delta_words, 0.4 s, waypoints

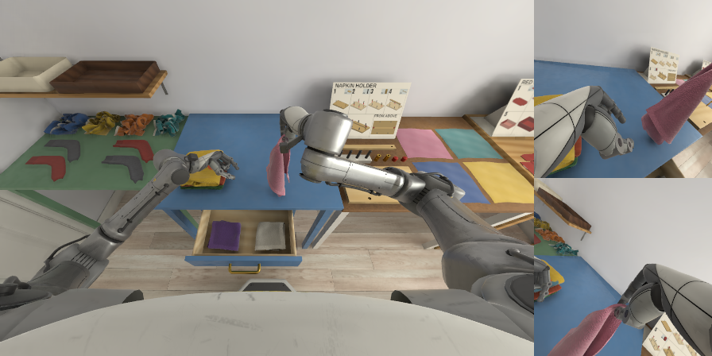R 57 389 449, -10 93 35, -28 -36 89, 0, tips 17 42 133, 18 58 134, 7 48 68, -11 47 60. L -131 561 434, 74 65 -19, -17 -10 -98, 19, tips 15 -26 134, 17 -75 136, 7 -47 80, -11 -44 71. Base. Head 0 54. Camera 1501, 0 81 58, 100 0 0

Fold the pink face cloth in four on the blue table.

R right 1 ccw 10t501513495i502487494m500499500r500500500 L right 25 away 11 tipnear 4 cw 5 tipright 5 open 1t500500500i500500500m500500500r500500499 B500500500
